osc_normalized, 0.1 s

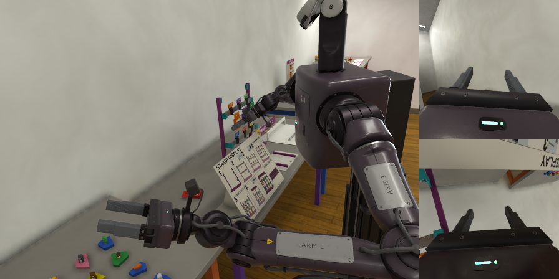R 336 -472 298, 86 7 -50, 7 97 25, 73. L 603 416 483, 92 14 37, 22 -96 -17, 74. Base. Camera 359 841 800, 8 -92 -39, -99 -3 -11

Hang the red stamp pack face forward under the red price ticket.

[0.099, 0.111, -0.035, 0.038, 0.036, 0.056, -0.33, 0.000, 0.000, 0.000, 0.000, 0.000, 0.000, -0.34, 0.000, 0.000, 0.000]
